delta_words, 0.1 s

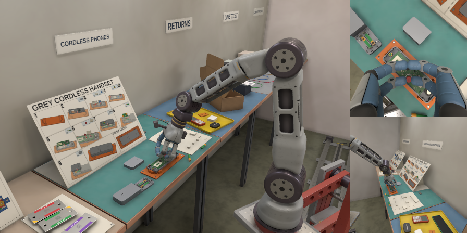R -44 624 995, -42 91 -8, -20 0 98, 0, tips 18 -8 130, 18 5 130, -18 12 130, -18 -12 130. Base. Camera 1467, 1 41 91, 100 -2 0

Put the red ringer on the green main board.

R down 4 tipaway 0t500501499i500498499m500497499r500503499 B500500500
